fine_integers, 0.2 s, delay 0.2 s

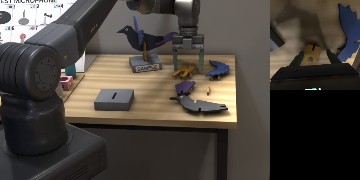R 785 72 25, -12 -6 -99, 51 -86 0, 80. Base. Camera -458 -811 633, 67 62 -41, 66 -75 -6
78479,7189,2462,29943,8163,-2070,8000,0,0,0

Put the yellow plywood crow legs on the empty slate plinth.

78677,8189,1716,29935,8157,-2066,8000,-14,4,1
